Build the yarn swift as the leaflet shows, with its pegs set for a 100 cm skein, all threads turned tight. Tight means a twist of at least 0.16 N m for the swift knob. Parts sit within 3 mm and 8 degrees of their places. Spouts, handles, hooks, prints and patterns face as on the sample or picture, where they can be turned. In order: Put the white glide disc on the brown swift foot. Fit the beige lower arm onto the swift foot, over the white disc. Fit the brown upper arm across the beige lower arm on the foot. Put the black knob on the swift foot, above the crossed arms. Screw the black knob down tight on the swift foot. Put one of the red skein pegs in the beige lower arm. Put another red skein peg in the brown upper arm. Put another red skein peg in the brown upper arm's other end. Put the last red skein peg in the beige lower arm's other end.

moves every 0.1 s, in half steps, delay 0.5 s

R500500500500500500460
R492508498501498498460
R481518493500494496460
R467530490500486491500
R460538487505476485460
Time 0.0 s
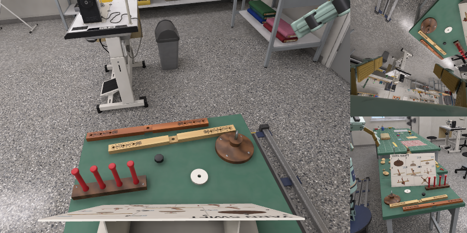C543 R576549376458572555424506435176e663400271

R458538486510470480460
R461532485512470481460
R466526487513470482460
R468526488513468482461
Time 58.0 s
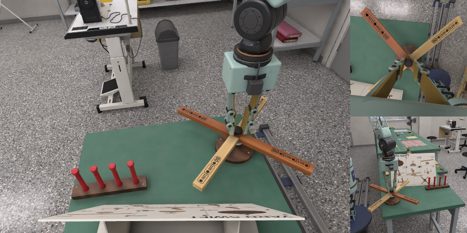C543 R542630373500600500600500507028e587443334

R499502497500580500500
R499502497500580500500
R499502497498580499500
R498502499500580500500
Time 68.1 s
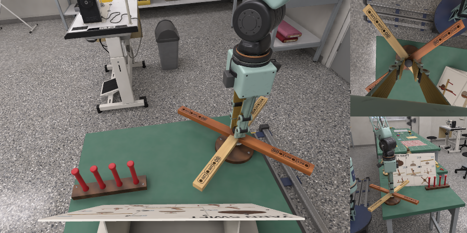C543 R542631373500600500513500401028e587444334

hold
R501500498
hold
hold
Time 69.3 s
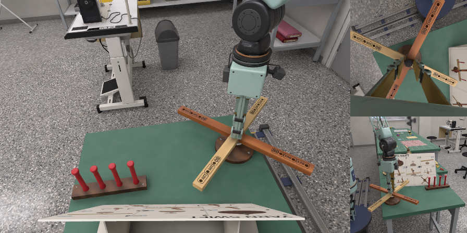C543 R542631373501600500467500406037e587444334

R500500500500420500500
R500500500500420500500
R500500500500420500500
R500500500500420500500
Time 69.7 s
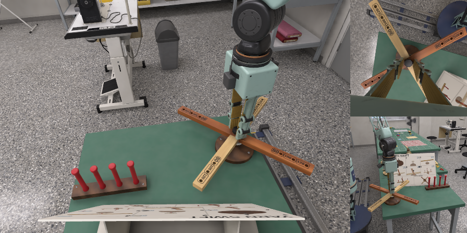C543 R542631372500600500533500405037e586444334

R500500500500420500500
R500500500500420500500
R500500500500420500500
R500500500500420500500
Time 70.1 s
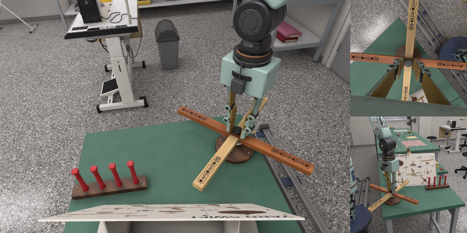C543 R542631372500600500581500441037e587444334

R500500500500420500500
R500500500500420500500
R500500500500420500500
R500500500500418500500
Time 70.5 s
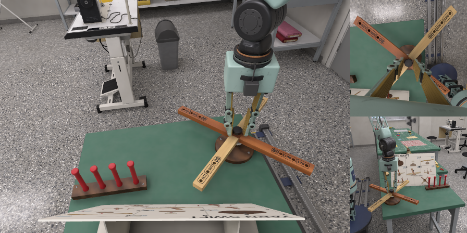C543 R542631372500600500600500497037e587444334

R500500500500420500500
R500500500500420500500
R500500500500420500500
R500500500500420500500
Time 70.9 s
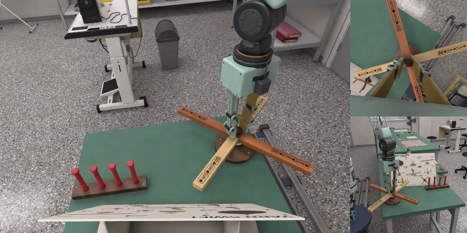C543 R542631372500600500584500554037e587444335

R500500500500420500500
R500500500500420500500
R500500500500420500500
R500500500500420500500
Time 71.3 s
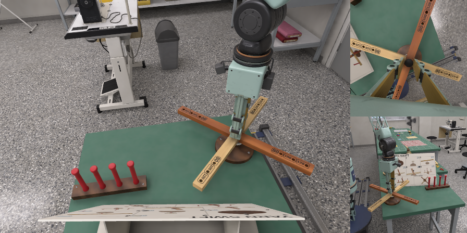C543 R542631372500600500538500592037e587444335

R500500500500420500500
R500500500500420500500
R500500500500420500500
R500498500500420500500
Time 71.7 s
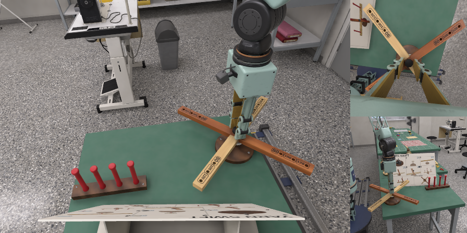C543 R542631372500600500479500598037e587444335

R500500500500418500500
R500500500500420500500
R500500500500420500500
R500500500500420500500
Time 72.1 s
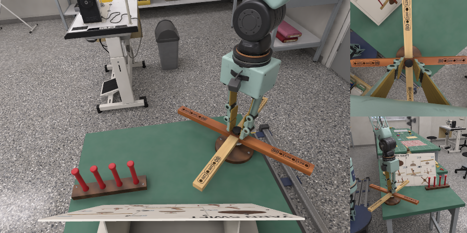C543 R542631372500600500433500574037e587444335

R500500500500420500500
R500500500500440500500
hold
R500500500500494500500
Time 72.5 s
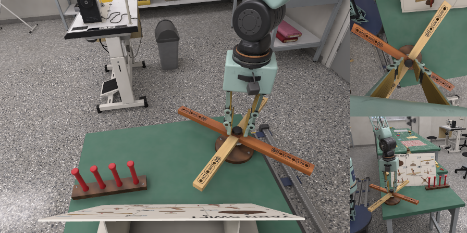C543 R542631372500600500403500522037e587444334

R500500500500500500483
hold
hold
hold
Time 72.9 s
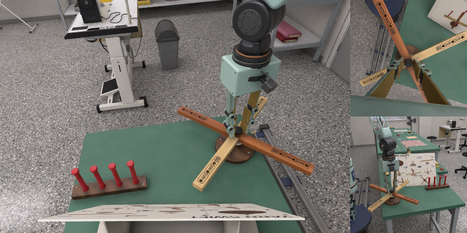C543 R542631372500600500406500466037e587444334

hold
hold
R499500502500536500500
R499500502500570500500
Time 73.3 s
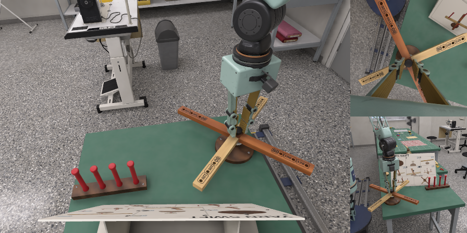C543 R542631372500600500406500466030e587444334

R500500500500582500500
R500500500500584500500
R500500500500584500500
R500500500500584500500
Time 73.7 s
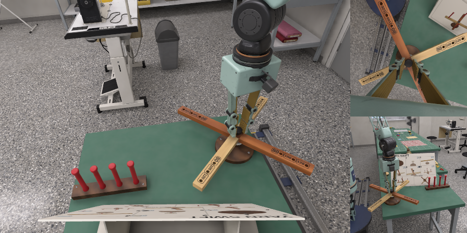C543 R542631372500600500405500468029e587444334

R500500500500582500500
R502500501500582500500
R502500501500584500500
R502500501501584498500
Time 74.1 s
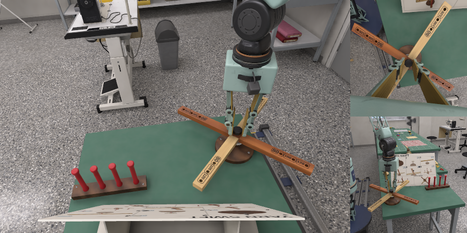C543 R542631372500600500404500529029e587444334

R503502499501582498500
R503502499500582500500
R503502499500584500500
R503502499501584498500
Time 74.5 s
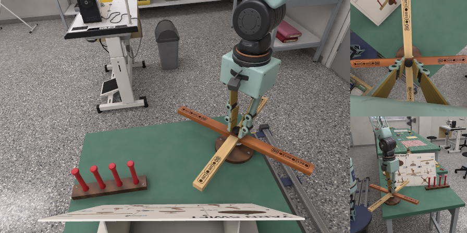C543 R542631372500600500439500579029e587444335

R503502499501582498500
R503502499500582500500
R501502498500584500500
R501502498500584500500
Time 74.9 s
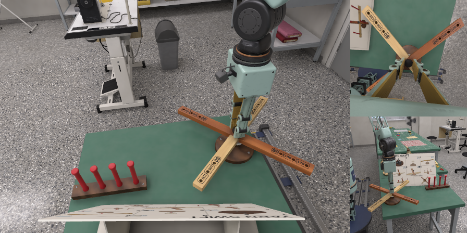C543 R542631373500600500489500599029e587444335

R501502498500584500500
R501502498500582500500
R501502498500582500500
R501502498500584500500
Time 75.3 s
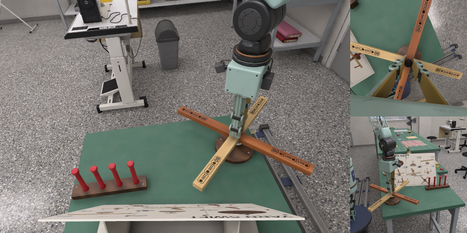C543 R542631373500600500556500583029e587444335

R501502498500584500500
R499502497500584500500
R499502497500578500500
R499502497500550500500
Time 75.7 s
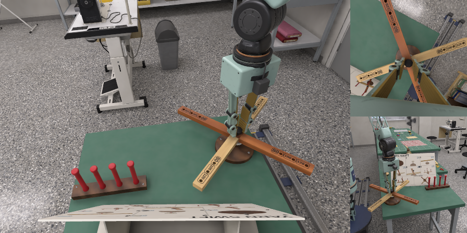C543 R542631373500600500594500535029e587444335

hold
hold
hold
R500502500498504499510
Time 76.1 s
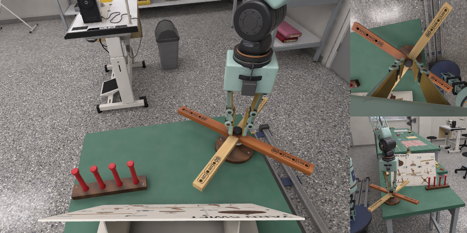C543 R542631373500600501596500474029e587444335

R500502500498504499507
hold
hold
hold
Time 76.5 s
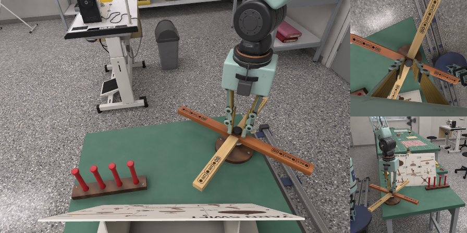C543 R542631372500600500592500462029e587444334

hold
R498490499502500501500
R496476498504498502500
R485466495506492505496
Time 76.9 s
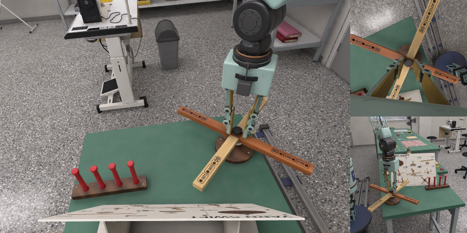C543 R542631372500600500592500460037e587444335

R468468488507482508500
R455476482510472507500
R454484481512466508500
R454492481512464508500
R455496482512464508500
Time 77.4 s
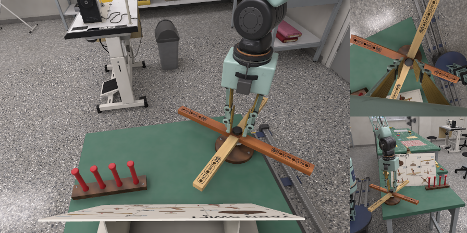C543 R542629372499600501592501461037e588442333

R454498481513464509500
R454500481513464509500
R454500479512464508500
R453502478512464508500
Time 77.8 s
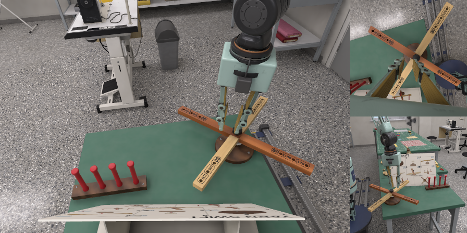C543 R535623370494600506597507475033e588438326

R454502479512464508500
R454504477511466510500
R454506477511466510500
R454508477513464509500
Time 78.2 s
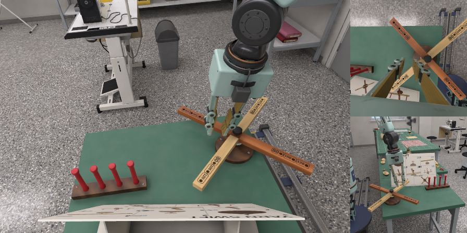C543 R524623365485598514599514506033e585438321

R453508474513464509500
R452510471513464509500
R454510472514464507500
R453510474514466507500
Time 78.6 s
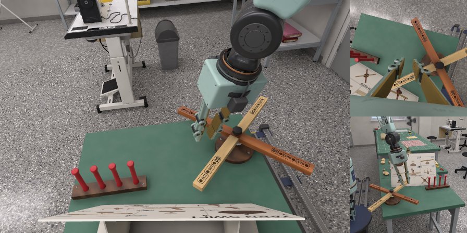C543 R514623361476596517593517534033e582438317

R451510473513466509500
R451512473513464509500
R454514472513464509500
R452512471514464512500
